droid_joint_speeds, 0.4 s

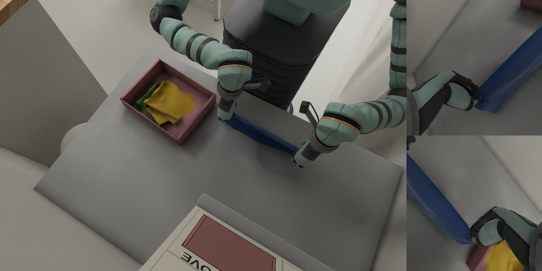R joints 50 13 -56 100 86 -132 121, 355 37 907, -44 -2 -90, 89 5 -44, 0, tips 10 38 102, 14 47 104, 3 47 104. L joints 13 37 -12 122 88 -137 85, 352 265 904, -44 -1 -90, -90 -2 44, 0, tips 15 -40 101, 20 -49 105, 4 -46 104. Torso joints 316. Base. Camera 674 181 1598, -28 -23 -93, -57 82 -3

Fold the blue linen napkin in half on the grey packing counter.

[0.16, 0.00, 0.02, -0.33, -0.11, 0.32, -0.35, 1.00, 0.000, 0.000, 0.000, 0.000, 0.000, 0.000, 0.000, 0.000, 0.000, 0.20, -0.13, 0.02, -0.33, -0.10, 0.03, -0.17, 0.99, 0.000, 0.000, 0.000, 0.000, 0.000, 0.000, 0.000, 0.000, 0.000, -0.001, 0.000, 0.000, 0.000]
